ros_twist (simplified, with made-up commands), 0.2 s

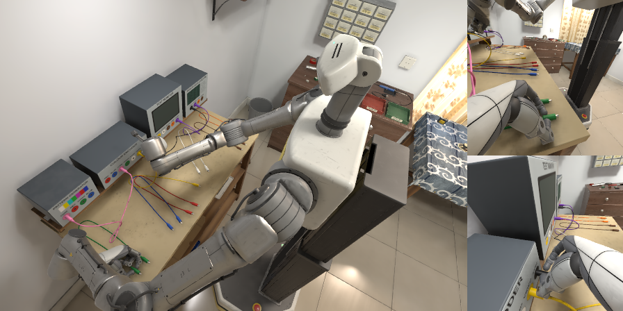R 692 31 878, 58 13 -80, -2 -98 -17, 1, tips 18 40 123, 19 65 123, 7 48 68, -12 47 60. L 425 425 754, -63 1 -78, -1 100 2, 0, tips 18 -39 122, 19 -62 123, 7 -47 79, -11 -43 71. Base. Camera 97 532 1744, 22 -61 -76, -87 -48 13

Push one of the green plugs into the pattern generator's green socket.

right_twist: {linear: {x: -0.016, y: 0.004, z: 0.037}, angular: {x: 0.00, y: 0.00, z: 0.04}}
right_gripper: {position: 0.006}
right_thumb: {thumb_x: -0.005, thumb_y: -0.017, thumb_z: -0.005}
right_index: {index_x: -0.005, index_y: 0.001, index_z: -0.001}
right_middle: {middle_x: 0.000, middle_y: 0.000, middle_z: 0.000}
right_ring: {ring_x: 0.000, ring_y: 0.000, ring_z: 0.000}
left_twist: {linear: {x: 0.001, y: 0.002, z: 0.043}, angular: {x: 0.02, y: -0.05, z: 0.04}}
left_gripper: {position: 0.000}
left_thumb: {thumb_x: 0.000, thumb_y: 0.004, thumb_z: 0.003}
left_index: {index_x: 0.000, index_y: -0.006, index_z: 0.003}
left_middle: {middle_x: 0.000, middle_y: 0.000, middle_z: -0.006}
left_ring: {ring_x: 0.000, ring_y: 0.000, ring_z: 0.000}
cmd_vel: {linear: {x: 0.000, y: 0.000}, angular: {z: 0.00}}
